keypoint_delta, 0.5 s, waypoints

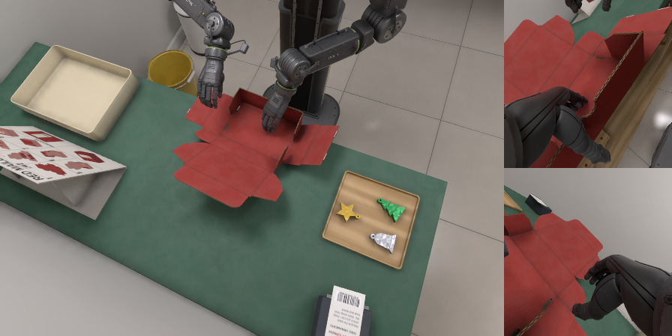R -180 755 513, -11 92 -38, -20 -40 -89, 44, tips 12 11 104, 17 68 105, 3 67 105, -10 68 102, -23 70 92. L -4 848 503, 10 99 10, 69 -14 71, 81, tips 13 7 103, 18 -89 104, 3 -90 105, -10 -90 102, -23 -87 86. Base. Camera 869, -9 93 35, 100 9 0

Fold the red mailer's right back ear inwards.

R385501423512501576543537555t500500501i500500499m500500500r500500500 L499508498505496506506502507t501499500i500500500m500503502r500500500l500499500 B500500499
